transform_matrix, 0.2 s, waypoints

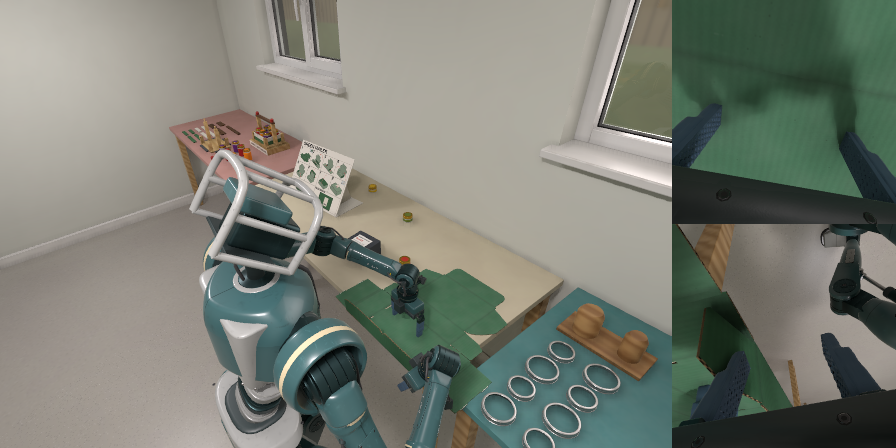R 333 -175 860, 0 47 -88, -100 0 0, 67. L 495 17 815, 1 0 -100, -2 -100 0, 110. Base. Camera -148 -639 1829, 43 71 -55, 82 -56 -8
right matrix: 0.001 -1.000 -0.003 0.333 -0.881 -0.002 0.473 -0.175 -0.473 0.002 -0.881 0.860; gripper: 0.067
left matrix: 1.000 -0.024 0.010 0.495 -0.024 -1.000 0.000 0.017 0.010 0.000 -1.000 0.815; gripper: 0.110
base: 0.000 0.000 0.000

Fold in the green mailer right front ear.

right matrix: 0.003 -1.000 -0.003 0.360 -0.880 -0.005 0.476 -0.155 -0.476 0.001 -0.880 0.860; gripper: 0.068
left matrix: 0.999 -0.032 0.002 0.492 -0.032 -0.999 0.001 0.018 0.002 -0.001 -1.000 0.807
